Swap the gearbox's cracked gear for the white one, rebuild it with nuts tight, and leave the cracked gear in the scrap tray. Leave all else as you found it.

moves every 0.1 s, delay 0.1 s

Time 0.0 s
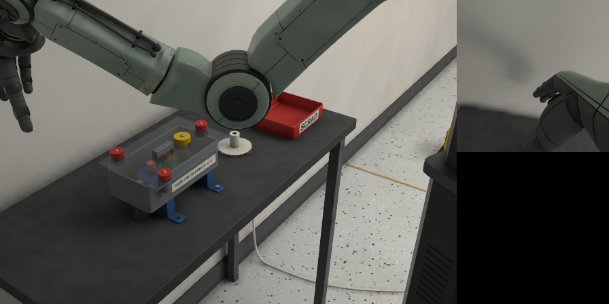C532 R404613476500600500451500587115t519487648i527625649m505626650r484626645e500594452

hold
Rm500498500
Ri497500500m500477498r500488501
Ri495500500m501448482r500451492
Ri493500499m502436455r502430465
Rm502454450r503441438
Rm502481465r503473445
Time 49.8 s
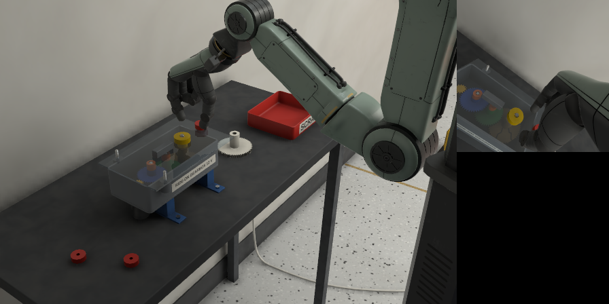C532 R478640516499600499420500560023t519527649i519586650m508552589r487548580e566620453

R508501520501504499500
R504501510
hold
hold
hold
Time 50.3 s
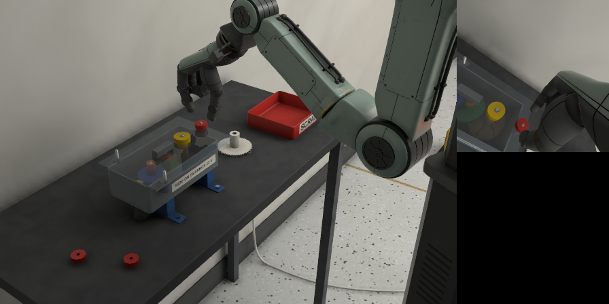C532 R481640524500600500423500564023t519527649i519586650m508552589r487548580e564620455

R500506500
R500513500
R500515500
R502513500
R510508502
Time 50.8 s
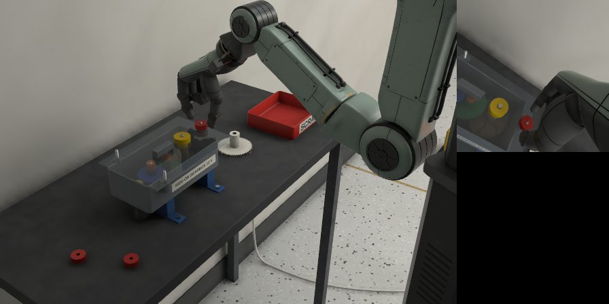C532 R482646524500600500423500564023t519527649i519586650m508552589r487548580e566620453

R516503503
R508500497
R497500488
R491500482
R491500479
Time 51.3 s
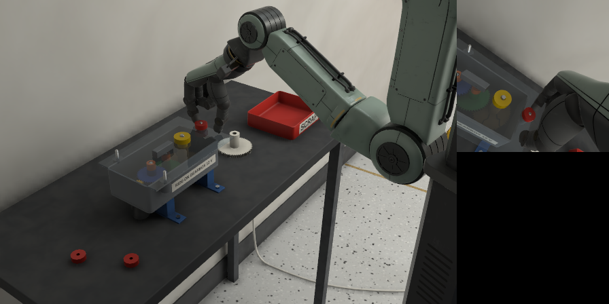C532 R484646522500600500423500564025t519527649i519590651m508552589r487548580e569620451

R502500480i501494499
R514500484i501493499
R520500496
R520500510i500494499
R517500520
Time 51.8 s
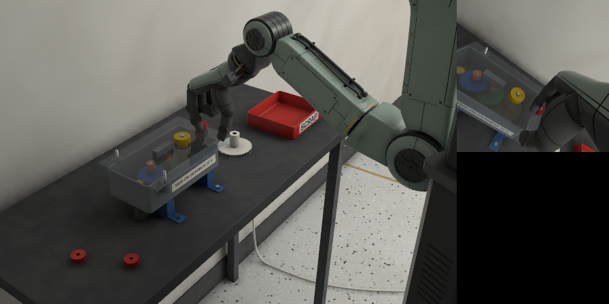C532 R489646515500600500423500563020t519527649i521580649m508552589r487548580e575620445

R511500523i498503500
R498501521i498505500
R486500515i498505501
R482500502i499504501
R482500491
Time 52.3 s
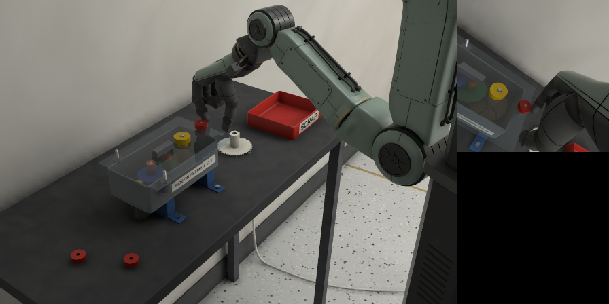C532 R488646524500600500423500564022t519527649i520584650m508552590r487548580e570620449

R485499482
R490499479
R502500479i501495499
R514500484i501493499
R520500496
